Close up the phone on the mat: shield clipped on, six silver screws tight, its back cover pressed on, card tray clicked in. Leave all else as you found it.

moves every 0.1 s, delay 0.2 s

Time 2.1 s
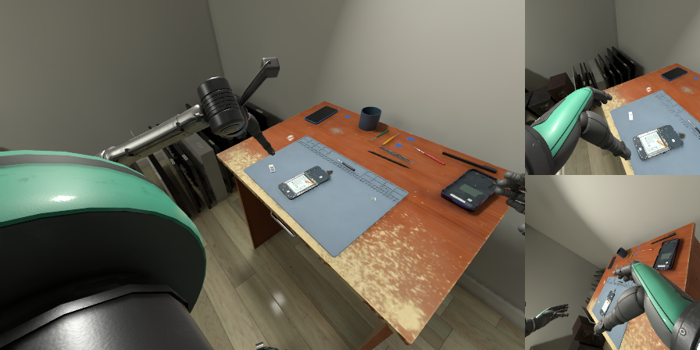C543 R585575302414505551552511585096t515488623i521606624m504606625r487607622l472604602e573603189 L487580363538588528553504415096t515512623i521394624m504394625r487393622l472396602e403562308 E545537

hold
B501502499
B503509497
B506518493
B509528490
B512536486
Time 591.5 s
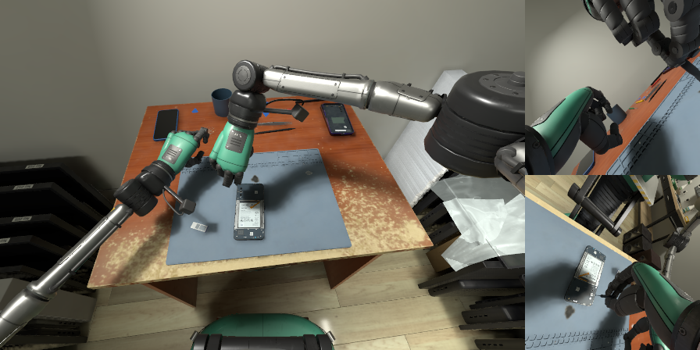C552 R487600326484597518474514404001t513535624i521550623m504552623r491533567l481534562e565536297 L463605355525564573463576447011t517471606i518435608m507456574r490460566l479461560e402585233 E500544

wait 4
R501500499
hold
hold
hold
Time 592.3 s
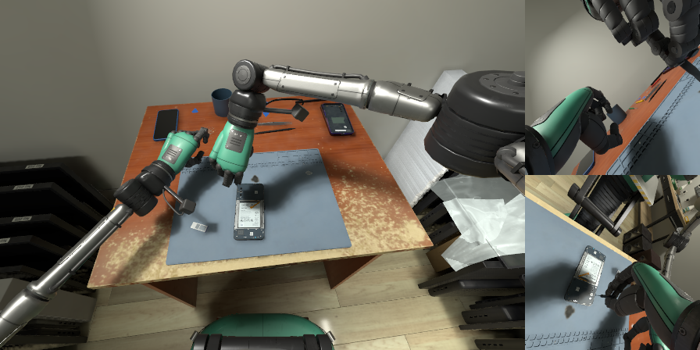C552 R487599326484597518474514404001t513535624i521550623m504552623r491533567l481534562e566536297 L463605355525564573463576447011t517471606i518435608m507456574r490460566l479461560e402585233 E500544

hold
hold
R500500500
hold
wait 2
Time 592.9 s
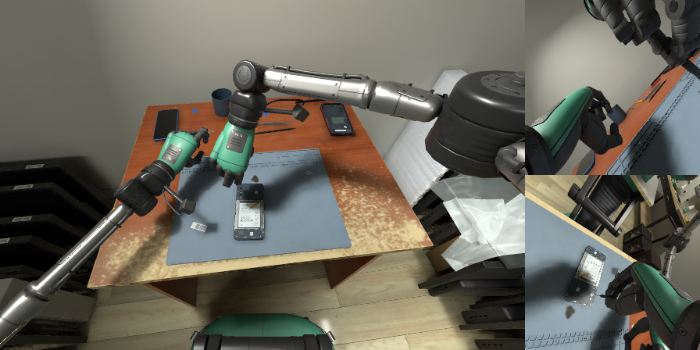C552 R487600326484597518474514404001t513535624i521550623m504552623r491533567l481534562e565536297 L463605355525564573463576447011t517471606i518435608m507456574r490460566l479461560e402585233 E500544

hold
R500499500
hold
hold
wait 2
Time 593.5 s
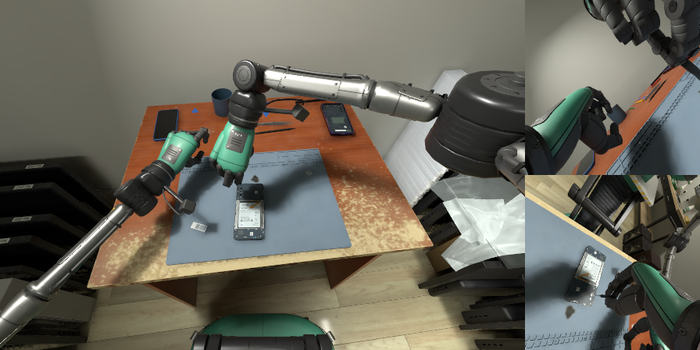C552 R487599326484597518474514404001t513535624i521550623m504552623r491533567l481534562e565536297 L463605355525564573463576447011t517471606i518435608m507456574r490460566l479461560e402585233 E500544

hold
hold
R499500500
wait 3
R500500499
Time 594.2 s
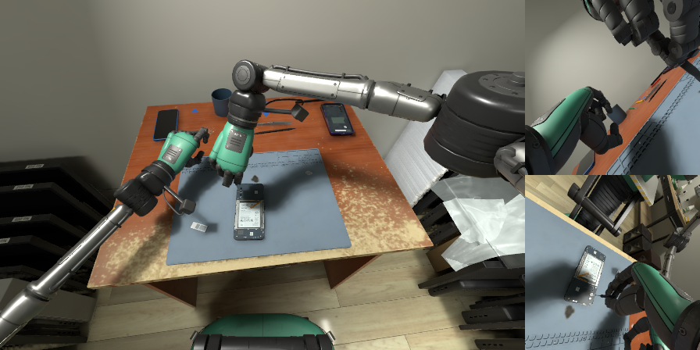C552 R487600326484597518474514404001t513535624i521550623m504552623r491533567l481534562e565536297 L463605355525564573463576447011t517471606i518435608m507456574r490460566l479461560e402585233 E500544

hold
hold
hold
hold
hold
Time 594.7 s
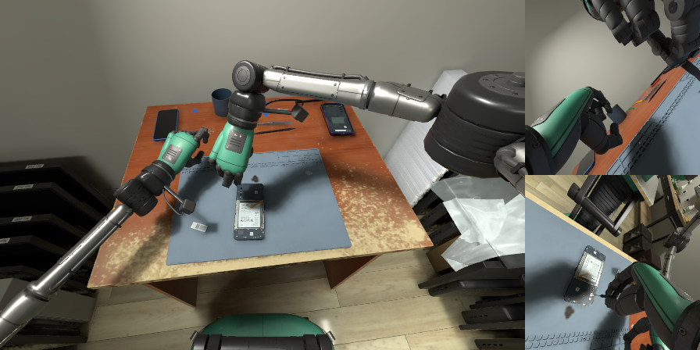C552 R487600326484597518474514404001t513535624i521550623m504552623r491533567l481534562e565536297 L463605355525564573463576447011t517471606i518435608m507456574r490460566l479461560e402585233 E500544

hold
R500500500
hold
hold
hold
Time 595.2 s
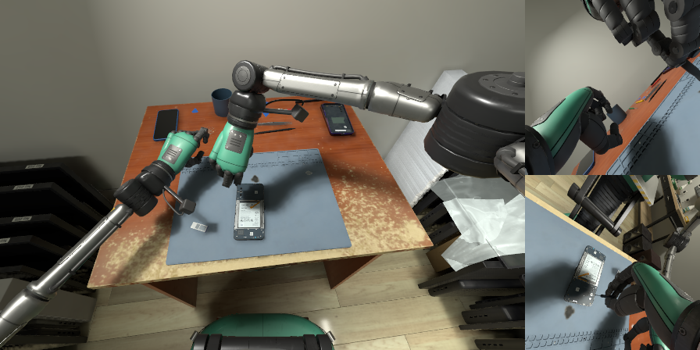C552 R487600326484597518474514404001t513535624i521550623m504552623r491533567l481534562e565537297 L463605355525564573463576447011t517471606i518435608m507456574r490460566l479461560e402585233 E500544

hold
hold
hold
hold
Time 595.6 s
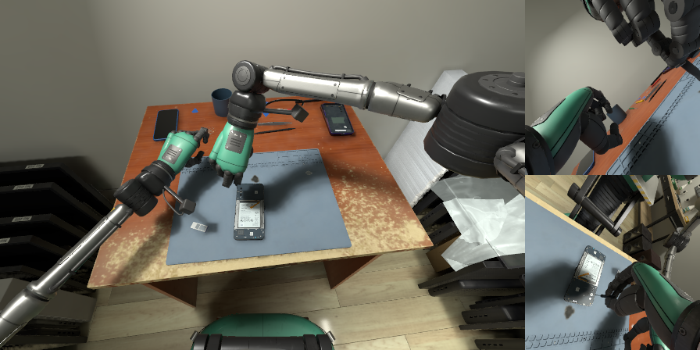C552 R487600326484597518474514404001t513535624i521550623m504552623r491533567l481534562e565537297 L463605355525564573463576447011t517471606i518435608m507456574r490460566l479461560e402585233 E500544

hold
hold
hold
hold
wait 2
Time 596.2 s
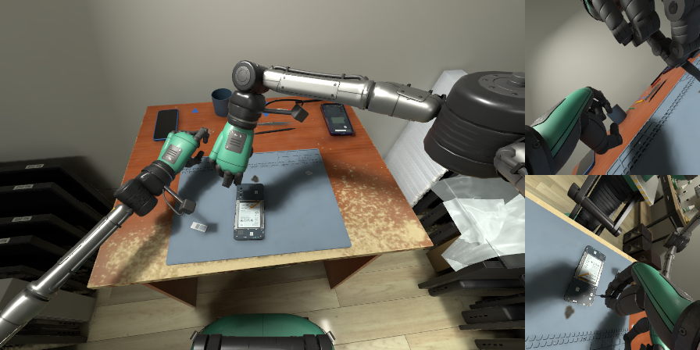C552 R487600326484597518474514404001t513535624i521550623m504552623r491533567l481534562e565537297 L463605355525564573463576447011t517471606i518435608m507456574r490460566l479461560e402585233 E500544

hold
hold
hold
hold
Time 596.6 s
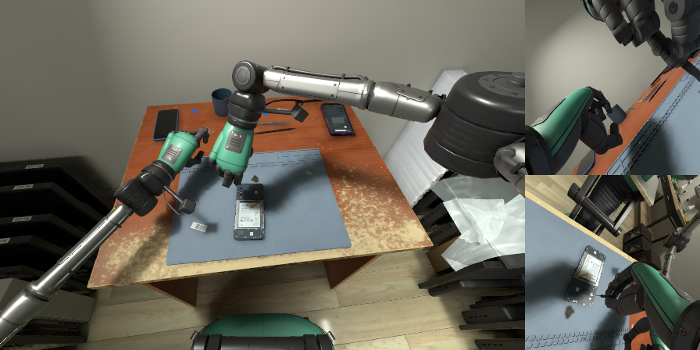C552 R487600326484597518474514404001t513535624i521550623m504552623r491533567l481534562e565537297 L463605355525564573463576447011t517471606i518435608m507456574r490460566l479461560e402585233 E500544

hold
R500499500
R500498500
hold
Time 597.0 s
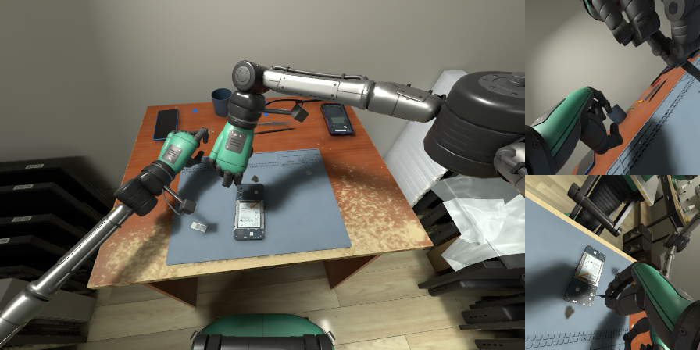C552 R487600326484597518474514404001t513535624i521550623m504552623r491533567l481534562e565537297 L463605355525564573463576447011t517471606i518435608m507456574r490460566l479461560e402585233 E500544

R501499500
R501500500
hold
hold
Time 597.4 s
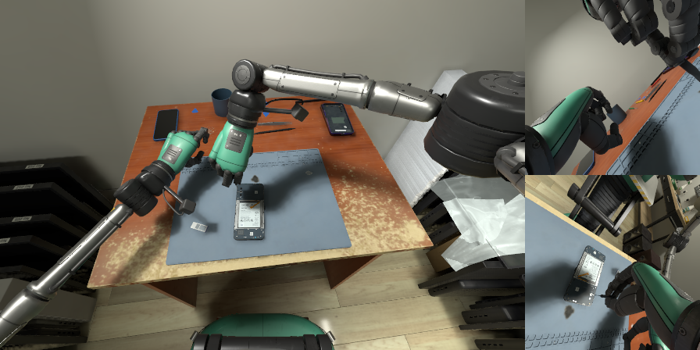C552 R487599326484597518474514404001t513535624i521550623m504552623r491533567l481534562e565536297 L463605355525564573463576447011t517471606i518435608m507456574r490460566l479461560e402585233 E500544

R500501500
hold
R500501499
hold
R500501500
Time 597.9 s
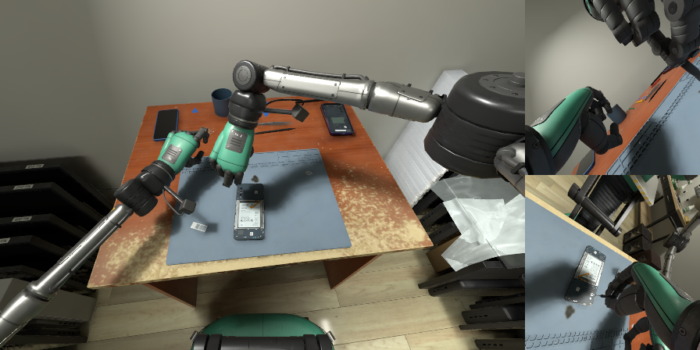C552 R487600326484597518474514404001t513535624i521550623m504552623r491533567l481534562e565537297 L463605355525564573463576447011t517471606i518435608m507456574r490460566l479461560e402585233 E500544

hold
hold
hold
hold
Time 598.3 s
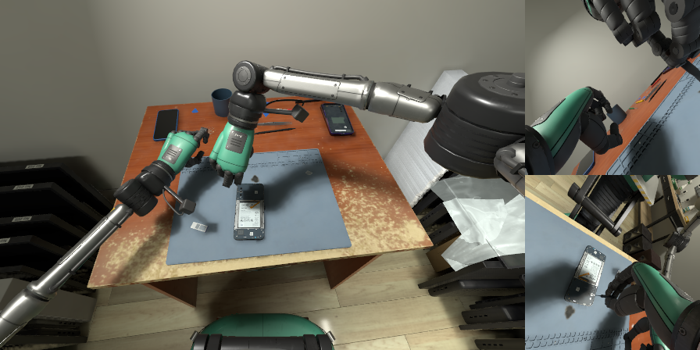C552 R487600326484597518474514404001t513535624i521550623m504552623r491533567l481534562e565537297 L463605355525564573463576447011t517471606i518435608m507456574r490460566l479461560e402586233 E500544

hold
R501501500
R501501500499501500500
R500501499500504500500
R500501499500508500500
R500500499500512500500
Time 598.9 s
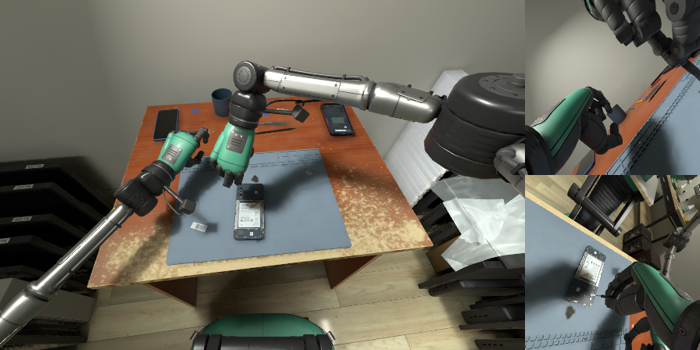C552 R487600326484597518472514405001t513535624i521550623m504552623r491533567l481534562e566537297 L463605355525564573463576447011t517471606i518435608m507456574r490460566l479461560e402586233 E500544

R499500500500515500500
R499500500500517500500
R499500500500517500500e511496498
R499500499500517500500
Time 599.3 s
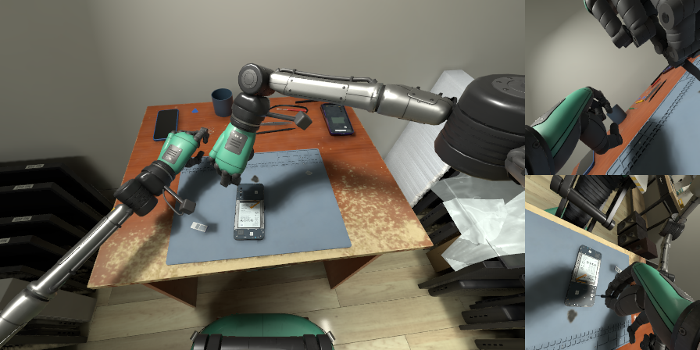C552 R487600326488597521455514412001t513535624i521550623m504552623r491533567l481534562e570537297 L463605355525564573463576447011t517471606i518435608m507456574r490460566l479461560e402586233 E500544

R499500499500517500500
R499500499500517500500
R499500500500517500500
R499500500500517500500
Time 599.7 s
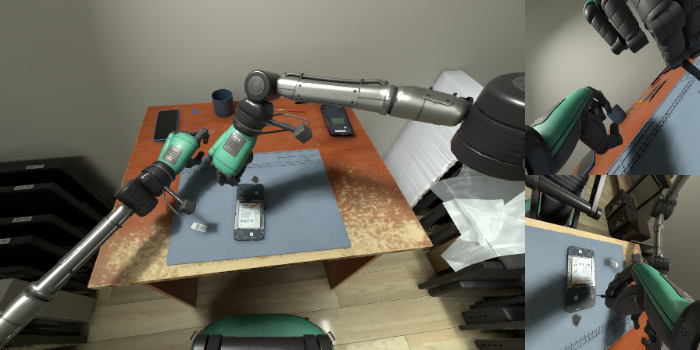C552 R486600326494597524435514425001t513535624i521550623m504552623r491533567l481534562e574536296 L463605355525564573463576447011t517471606i518435608m507456574r490460566l479461560e403586233 E500544

R499500499500516500500e508493499
R499500499500516500500
R499499500500516500500
R499499500500517501500
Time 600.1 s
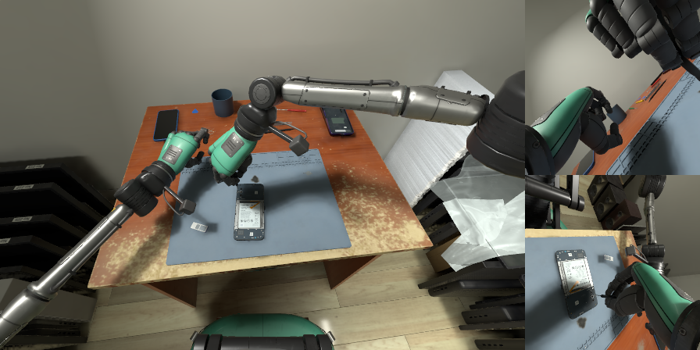C552 R486600325500597525420514442001t513535624i521550623m504552623r491533567l481534562e577534295 L463605355525564573463576447011t517471606i518435608m507456574r490460566l479461560e402586233 E500544

R499500501500516501500
R499500500500514500500
R499500500500511500500
R499499500500506500500
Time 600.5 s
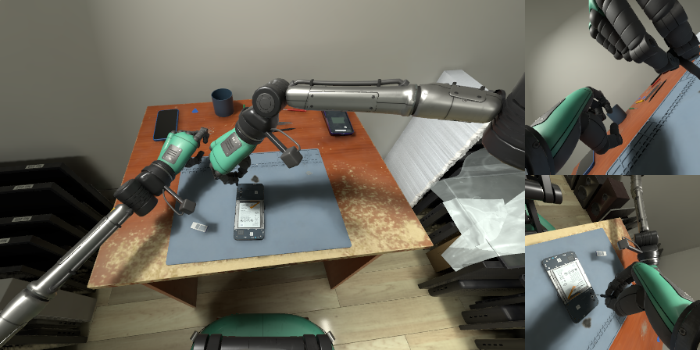C552 R486600325505597524409514461001t513535624i521550623m504552623r491533567l481534562e579532295 L463605355525564573463576447011t517471606i518435608m507456574r490460566l479461560e402586233 E500544

hold
hold
R500500500500500500500
hold
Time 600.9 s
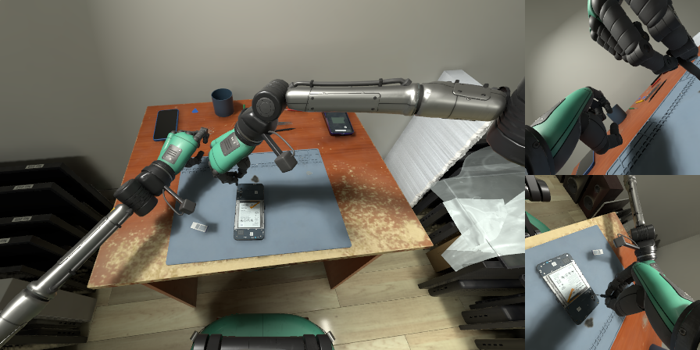C552 R486600325506597524407514466001t513535624i521550623m504552623r491533567l481534562e580531295 L463605355525564573463576447011t517471606i518435608m507456574r490460566l479461560e402586233 E500544

hold
hold
hold
hold
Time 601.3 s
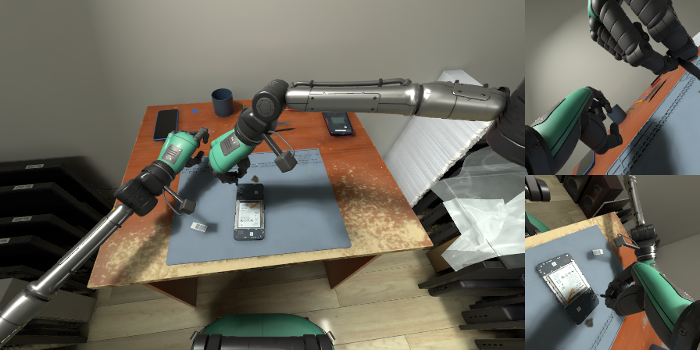C552 R486600325506597523407514466001t513535624i521550623m504552623r491533567l481534562e580531295 L463605355525564573463576447011t517471606i518435608m507456574r490460566l479461560e402586233 E500544

hold
hold
hold
R500498500500501500500
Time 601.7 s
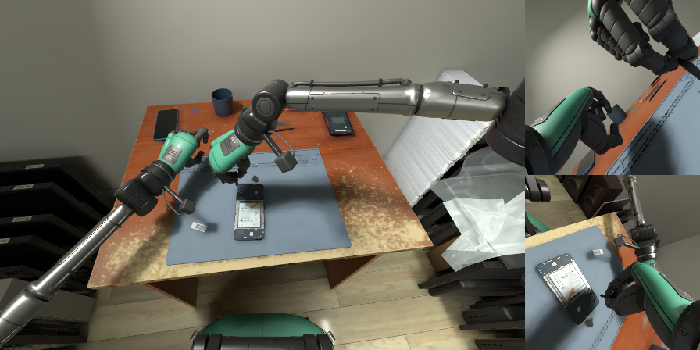C552 R486600325506597523407514466001t513535624i521550623m504552623r491533567l481534562e580531295 L463605355525564573463576447011t517471606i518435608m507456574r490460566l479461560e402586233 E500544

R500497500
R500497500500498500500e498495501
R501498499500492500500
R501498499500484500500
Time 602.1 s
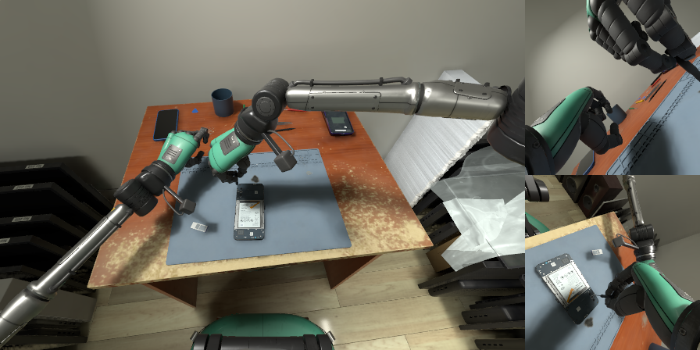C552 R486599325506597523407514466001t513535624i521550623m504552623r491533567l481534562e580530295 L463605355525564573463576447011t517471606i518435608m507456574r490460566l479461560e402586233 E500544

R502499500500475500500
R502500500500465500500
R503500501500458500500
R502500501500454500500e472506506
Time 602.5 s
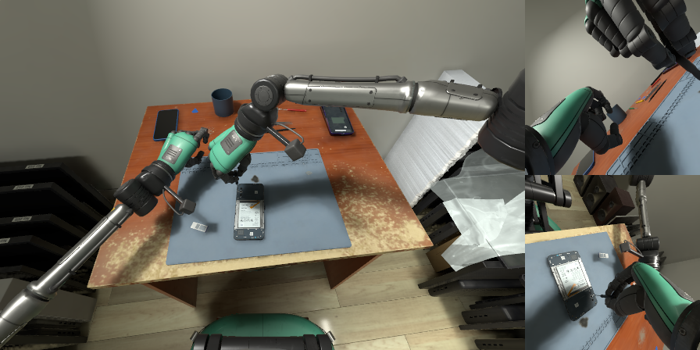C552 R486599325498597524423514438001t513535624i521550623m504552623r491533567l481534562e577534295 L463605355525564573463576447011t517471606i518435608m507456574r490460566l479461560e402586233 E500544

R502500501500454500500
R501499501501460500500
R501499501501469500500
R501500501
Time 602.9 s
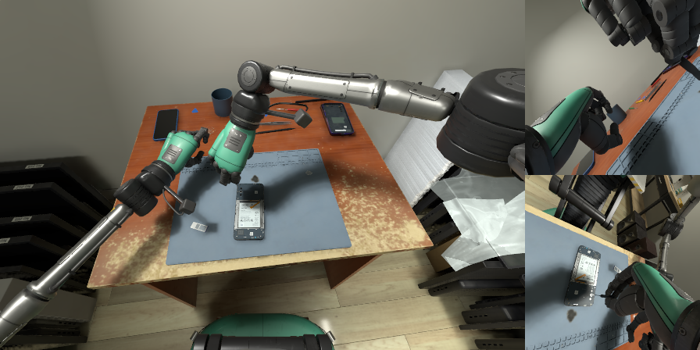C552 R487599326484597519472514405001t513535624i521550623m504552623r491533567l481534562e566536297 L462605355525564573463576447011t517471606i518435608m507456574r490460566l479461560e402585233 E500544

R501501500500498499500
R500502500500506499500
R500502500500508500500
R500501500500507500500
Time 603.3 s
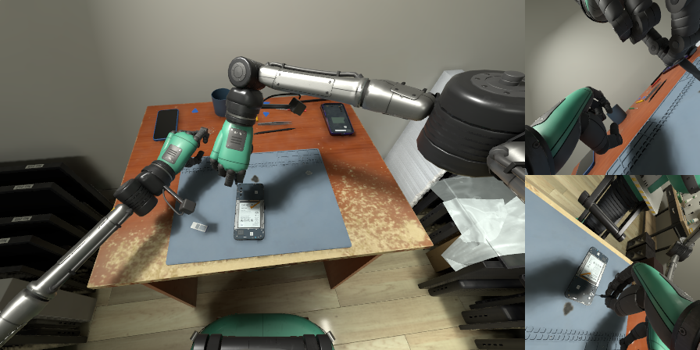C552 R487599326483597517481514403001t513535624i521550623m504552623r491533567l481534562e563536298 L463605355525564573463576447011t517471606i518435608m507456574r490460566l479461560e402585233 E500544

R500500499500506500500
hold
R500499500500502500500
hold
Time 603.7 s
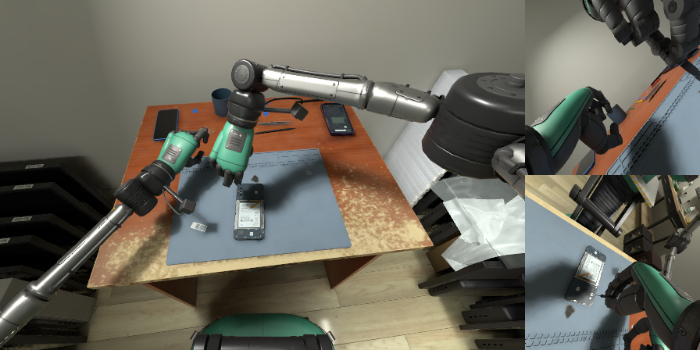C552 R487599326484597518474514404001t513535624i521550623m504552623r491533567l481534562e565537297 L463605355525564573463576447011t517471606i518435608m507456574r490460566l479461560e402585233 E500544

hold
hold
R500500499500502500500e502496500
R500500499500503500500
R500500499500503500500
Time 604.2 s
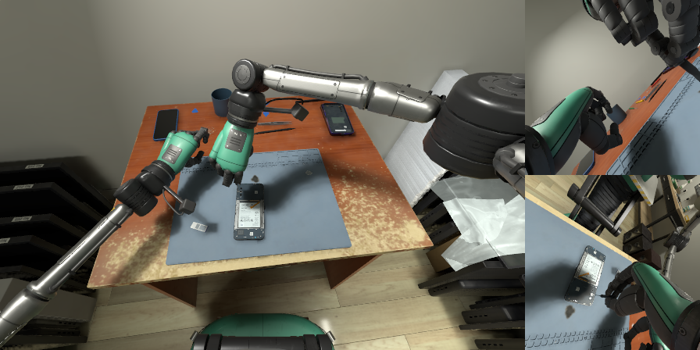C552 R487599326485597519473514405001t513535624i521550623m504552623r491533567l481534562e565536297 L463605355525564573463576447011t517471606i518435608m507456574r490460566l479461560e402585233 E500544

hold
hold
R500499500
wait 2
R500500500
hold
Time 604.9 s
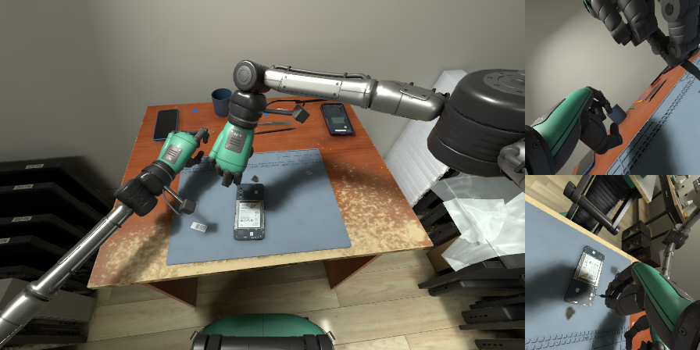C552 R487599326485597519470514405001t513535624i521550623m504552623r491533567l481534562e566536297 L463605355525564573463576447011t517471606i518435608m507456574r490460566l479461560e402586233 E500544

R500501500
hold
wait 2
R500501499
hold
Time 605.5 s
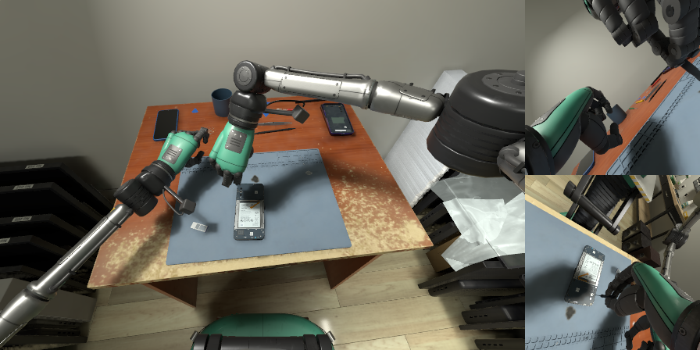C552 R487600326485597519470514405001t513535624i521550623m504552623r491533567l481534562e566536297 L463605355525564573463576447011t517471606i518435608m507456574r490460566l479461560e402586233 E500544

R500501500
hold
R500501500500504500500
R500501500500508500500
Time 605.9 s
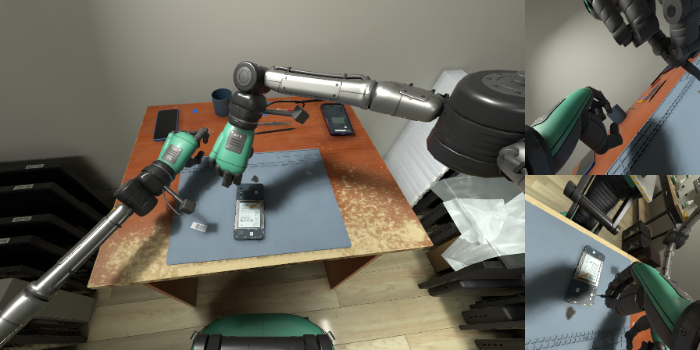C552 R487600326485597519470514406001t513535624i521550623m504552623r491533567l481534562e566536297 L463605355525564573463576447011t517471606i518435608m507456574r490460566l479461560e402586233 E500544

R500500499500512500500
R500500500500515500500
R499500499500517500500
R499500499500517500500
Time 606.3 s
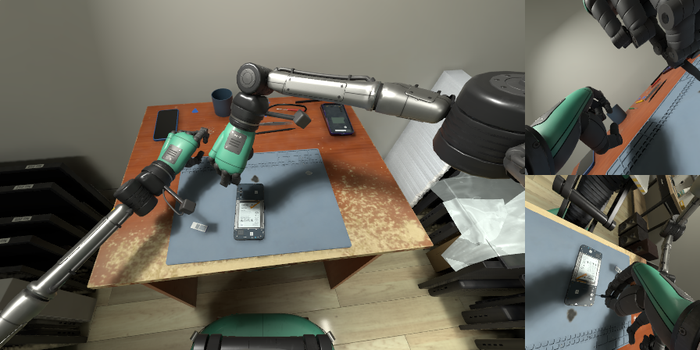C552 R487600326488597521457514411001t513535624i521550623m504552623r491533567l481534562e569536297 L463605355525564573463576447011t517471606i518435608m507456574r490460566l479461560e402586233 E500544

R499500499500517500500e511495498
R500500500500517500500
R499500500500517500500
R499500500500516500500
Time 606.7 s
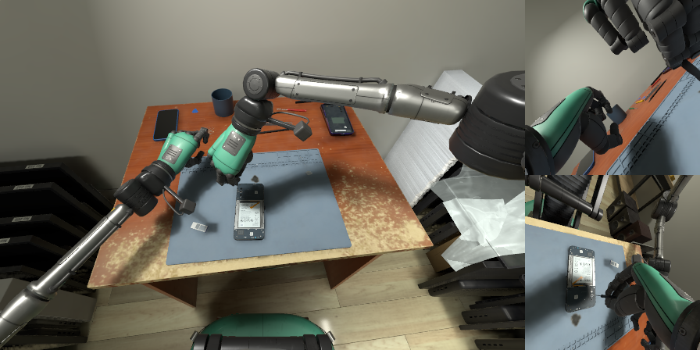C552 R486600326494597524437514424001t513535624i521550623m504552623r491533567l481534562e573535296 L463605355525564573463576447011t517471606i518435608m507456574r490460566l479461560e403585233 E500544

R499500500500516500500
R499500500500516500500
R499500500500517500500
R499500499500517500500e507492499
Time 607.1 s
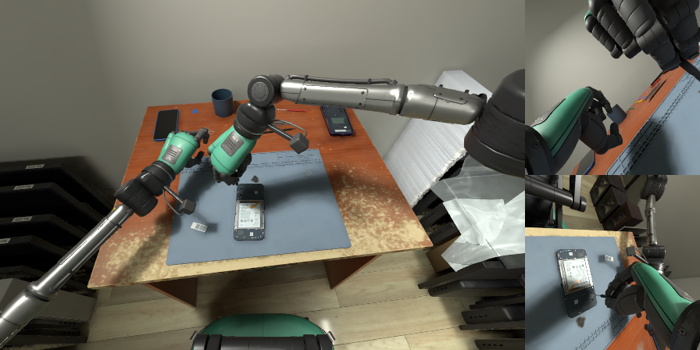C552 R486600326499597524421514440001t513535624i521550623m504552623r491533567l481534562e577534295 L463605355525564573463576447011t517471606i518435608m507456574r490460566l479461560e403586233 E500544

R499500500500517500500
R499500500500516500500
R499500500500514500500
R500500500500511500500
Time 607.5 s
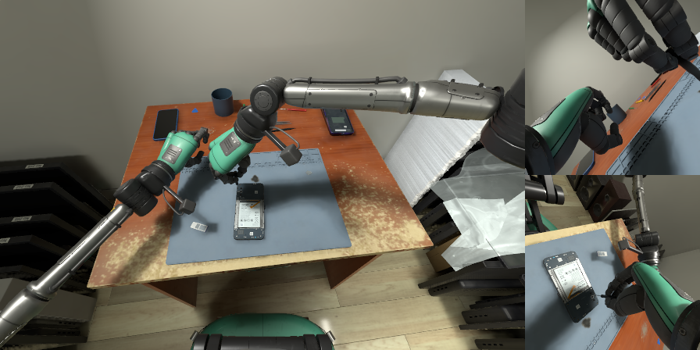C552 R486600325505597524409515460001t513535624i521550623m504552623r491533567l481534562e579531295 L463605355525564573463576447011t517471606i518435608m507456574r490460566l479461560e402585233 E500544

hold
R500500500
hold
hold
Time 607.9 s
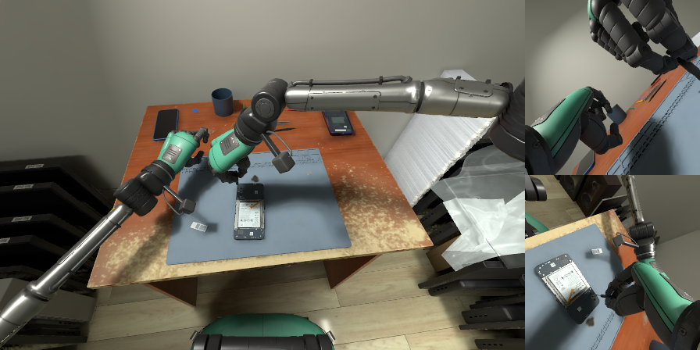C552 R486600325507597523406515470001t513535624i521550623m504552623r491533567l481534562e579530295 L463605355525564573463576447011t517471606i518435608m507456574r490460566l479461560e402585233 E500544

R500500499500505500500e500495500
R500500499500509500500e501492500
R499500500500514500500
R499500500500516501500
R499500500500518500500
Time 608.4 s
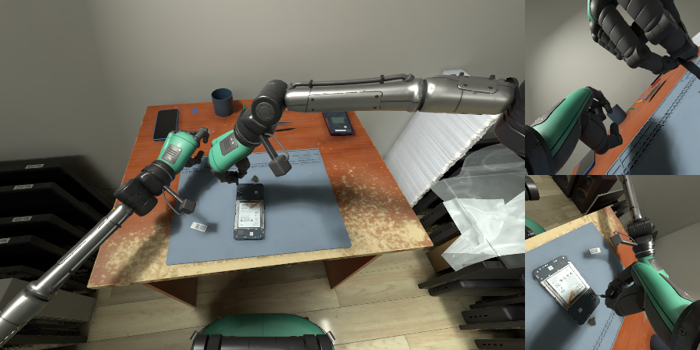C552 R486600325510597522403514480001t513535624i521550623m504552623r491533567l481534562e580527295 L463605354525564573463576447011t517471606i518435608m507456574r490460566l479461560e402586233 E500544

R499500500500519500500
R498500501500519500500
R499500501500518500500e495491501
R499500501500518500500
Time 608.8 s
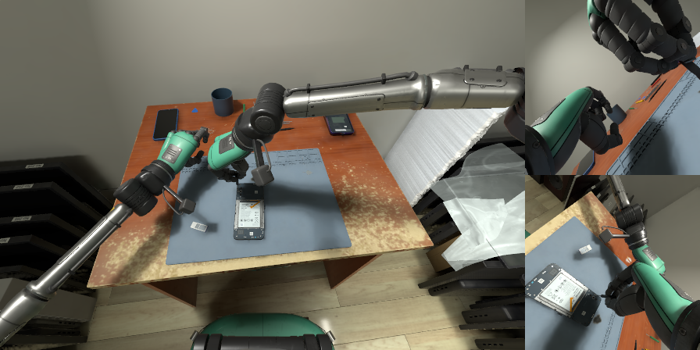C553 R486600325515597519401514505001t513535624i521550623m504552623r491533567l481534562e579524295 L463605354525564573463576447011t517471606i518435608m507456574r490460566l479461560e402585233 E500544

R499500501500519500500
R499501500500519500500
R500500500500518500500
R499500500500518500500
